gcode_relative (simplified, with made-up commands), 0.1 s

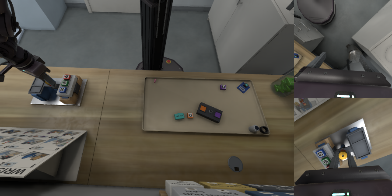R 4 -705 854, 0 0 -100, -87 -49 0, 25. L 410 421 976, 0 0 -100, 0 100 0, 110. Base. Camera 512 -553 1353, -33 26 -91, 61 79 0

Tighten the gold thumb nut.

T1 G91 G1 X0.0 Y0.0 Z0.0 A0.2 B0.0 C-11.6 S0.0
